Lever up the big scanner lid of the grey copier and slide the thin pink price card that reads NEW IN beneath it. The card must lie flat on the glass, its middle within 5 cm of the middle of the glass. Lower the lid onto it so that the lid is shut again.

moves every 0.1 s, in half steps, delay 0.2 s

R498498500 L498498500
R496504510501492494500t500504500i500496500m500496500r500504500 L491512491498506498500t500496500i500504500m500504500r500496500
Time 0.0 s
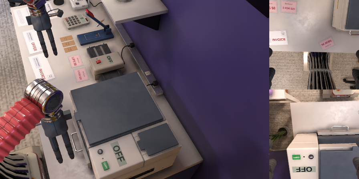C552 R448691348500600500460500592126t518426647i518574647m482574647r482426647e396649287 L416682454500600500540500408126t518574647i518426647m482426647r482574647e340638482

R494514523502480486500t500507500i500493500m500493500r500507500 L483534479497514493500t500493500i500507500m500507500r500493500
R490522535501470480500t500510500i500490500m500490500r500510500 L474554470493520491500t500490500i500510500m500510500r500490500
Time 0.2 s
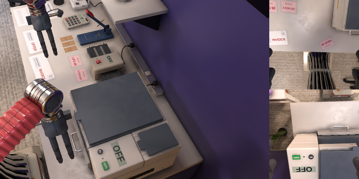C552 R448691348500600500460500591126t518426647i518574647m482574647r482426647e396649287 L416682454500600500540500408126t518574647i518426647m482426647r482574647e340638482

R490524537500468478500t500510500i500490500m500490500r500510500 L469566463492524489500t500490500i500510500m500510500r500490500
R492526537500468478500t500509500i500490500m500490500r500510500 L466576458492528487500t500491500i500511500m500511500r500489500
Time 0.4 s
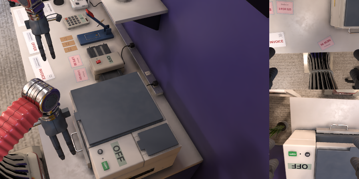C552 R448693351506600501452502588120t518432647i518568647m482568647r482432647e396649286 L414687451503600498534498406121t518568647i518432647m482432647r482568647e339639484

R494526538498468477500t500507500i500490500m500490500r500510500 L466580458492530487500t500493500i500511500m500511500r500489500e481522542
R492524537498468477500t500505500i500489500m500489500r500511500 L468580458492530487500t500495500i500511500m500511500r500489500
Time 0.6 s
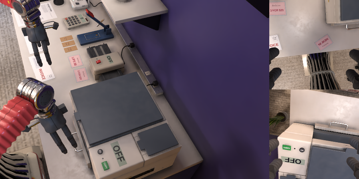C552 R447696355514599501442507581107t518438647i518561647m482561647r482439647e396650286 L411695447507600495525494403107t518562647i518438647m482438647r482562647e337641489

R492524539496468477500t500505500i500489500m500489500r500511500 L468582458494528485500t500495500i500511500m500511500r500489500
R492524537496470477500t500506500i500489500m500489500r500511500 L470582461495528483500t500494500i500511500m500511500r500489500
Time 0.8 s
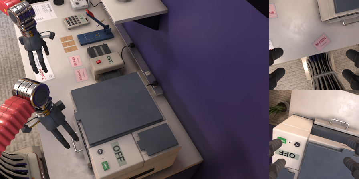C552 R447699359522598502434513574096t518443647i518555647m482555647r482445647e396651285 L408704443511599492514490401096t518557647i518445647m482445647r482555647e335643494

R492526537494470477500t500507500i500489500m500489500r500511500 L470584461495530483500t500493500i500504500m500504500r500496500
R492526535494470477500t500508500i500489500m500489500r500511500 L473582463497528483500t500492500i500504500m500504500r500495500e503530519
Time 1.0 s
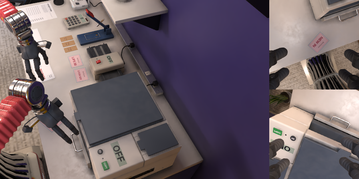C552 R447702364530595504427520565086t518446647i518549647m482549647r482451647e397651286 L405713438516598489503488401087t518554647i518451647m482451647r482549647e334646497

R492526537492470476500t500509500i500489500m500489500r500511500e506494515 L475584464497528483500t500491500i500503500m500503500e508528513
R492526537490470476500t500509500i500490500m500490500r500510500e507490521 L477588466497528483500t500499500i500508499m500508499r500492499e512534512
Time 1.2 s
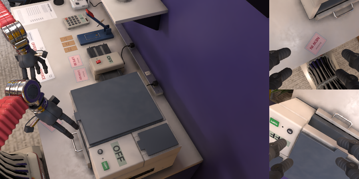C552 R446705368537593505422528556075t518450647i518542647m482542647r482458647e397651287 L402722434520597485491486401079t518550647i518455647m482455647r482545647e334650500

R492526537489472478500t500508500i500495500m500495500r500505500 L480590471497528483500t500489499i500524496m500524496r500477496e517540511
R490528537487472478500t500509500i500496500m500496500r500504500 L488592474499528482500t500501500i500499500m500499500r500501500
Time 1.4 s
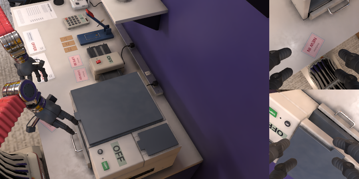C552 R446708371544589506419537546063t518456647i518536647m482536647r482464647e398651288 L400731430524595482480486403071t518544647i518457647m482457647r482543647e335653502

R492528535486472475500t500505500 L495592479499528480500t500498500i500494501m500494501r500506501
R492528535486474475500t500505500 L500594486499526480500t500502500
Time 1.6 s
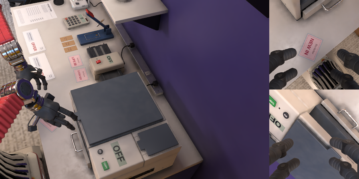C552 R445711376551586507418545536055t518461647i518532647m482532647r482467647e399650291 L399741428528594478470487406055t518541647i518469645m482469645r482531645e336657503

R492530535486474475500t500502499i500497499m500497499r500503499 L503596492499526480500i500495500m500495500r500505500
R492532535484474475500t500506499i500492498m500492498r500508498 L507594495501526480500e521568507
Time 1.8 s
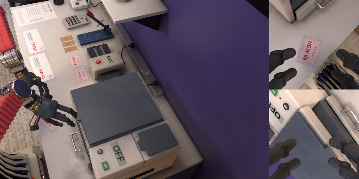C552 R445714379558581508420554525050t518465647i518531647m482531647r482469647e400649294 L399751425532591475459490409065t518542647i518461647m482461647r482539647e339662503

R491532531482476475500t500503500i500500499m500500499r500500499e528516541 L509592497501524480500e517572507
R490534523482478475500i500502500m500502500r500498500 L508582499501518484500
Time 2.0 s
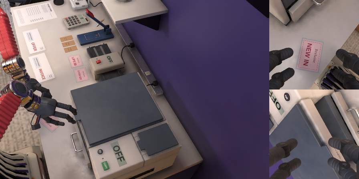C552 R444718383564577509423562515046t518467647i518530647m482530647r482470647e402649298 L399761425536589472450493413067t518542647i518459647m482459647r482541647e341669504

R492542511482478475500i500504501m500504501r500496501 L506572501502514488500
R497544504485482481500e525538518 L502560500501508492500
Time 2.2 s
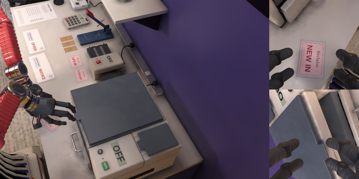C552 R444721386569571510428569504041t518470646i518527646m482527646r482473646e405650303 L400771424539586469443496418067t518542647i518458647m482458647r482542646e343676505

R502544500e525546508 L500546500
R504532499498498498500e517534505 L500530498500500498500
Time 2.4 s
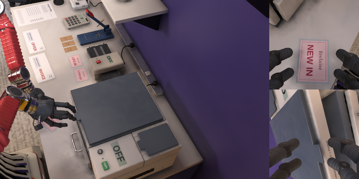C552 R443726387575566511435575493044t518470647i518530646m482530646r482470646e407652306 L401778424541585468439499421067t518542647i518458647m482458647r482542646e344683505

R502512500
L498498500
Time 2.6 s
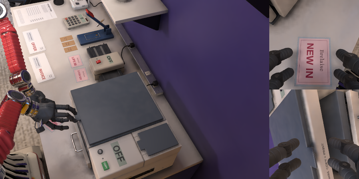C552 R444730388576565511436576491044t518470647i518530647m482530647r482470647e410657307 L401783424542585467439499421067t518542647i518458647m482458647r482542646e345689506

hold
hold
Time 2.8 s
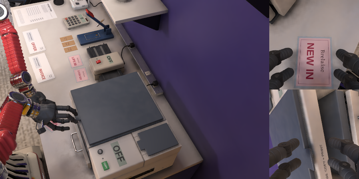C552 R444731388576564511436577491044t518470647i518530647m482530647r482470647e411658308 L401784424542585467439500421067t518542647i518458647m482458647r482542646e345690505

hold
hold
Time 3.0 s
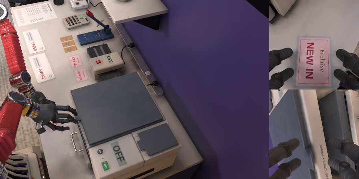C552 R444731388576564511436577491044t518470647i518530647m482530647r482470647e411658308 L401784424542585468439500421067t518542647i518458647m482458647r482542646e345690505

R496494497 L498494500
hold
R498496500
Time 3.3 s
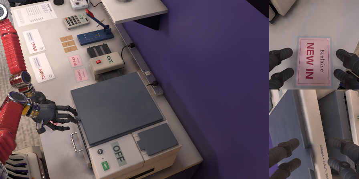C552 R444731388576564511436577491044t518470647i518530647m482530647r482470647e411658308 L401784424542585468439500421067t518542647i518458647m482458647r482542646e345690505

hold
hold
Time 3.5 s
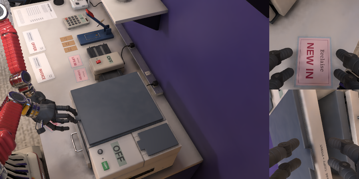C552 R444731388576564511436577491044t518470647i518530647m482530647r482470647e411658307 L401784424542585468439500421067t518542647i518458647m482458647r482542646e345690506

hold
L498502500
L498508500
L498510500
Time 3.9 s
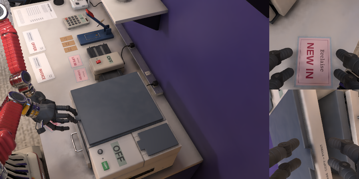C552 R444731388576564511436577491044t518470647i518530647m482530647r482470647e411658307 L401784424542585468439500421067t518542647i518458647m482458647r482542646e345690506

L498508500
L498508498
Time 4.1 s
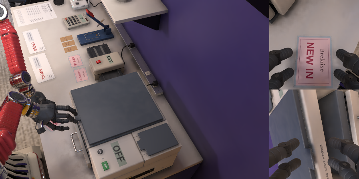C552 R444731388576564511436577491044t518470647i518530647m482530647r482470647e411658307 L401785424542585468439500421067t518542647i518458647m482458647r482542646e345691506

L498510500
L498510500
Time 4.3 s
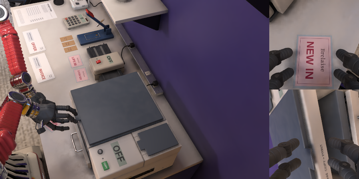C552 R444731388576564511436577491044t518470647i518530647m482530647r482470647e411658307 L401786424542585468439500421067t518542647i518458647m482458647r482542646e345692506

L498510500
L500508500
